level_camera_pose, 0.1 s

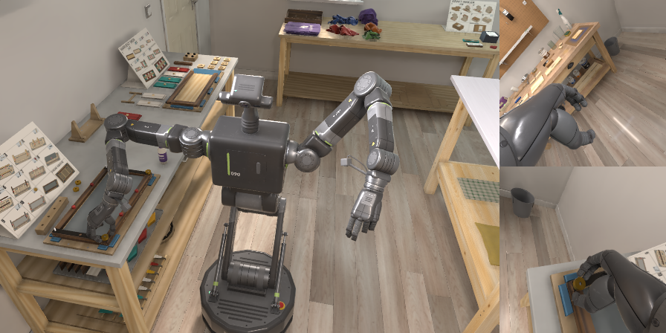R -526 1060 926, 1 100 0, -82 1 -57, 31, tips 15 24 124, 24 70 125, 6 70 125, -10 41 63, -22 40 57. L 334 848 776, 0 100 0, 48 0 88, 46, tips 15 -16 124, 24 -77 125, 6 -77 125, -10 -40 66, -22 -39 60. Base. Camera 1119, 1 62 79, 100 -1 0
R368765482501600500418501443031t500500500i500500500m500500500r500500500l500500500 L583712444500600500548500588046t500500500i500500500m500500500r500500500l500500500 B500500500

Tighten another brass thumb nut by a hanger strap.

R368765482501600500450500414031r500500502l500500501 Li500501500l500500499
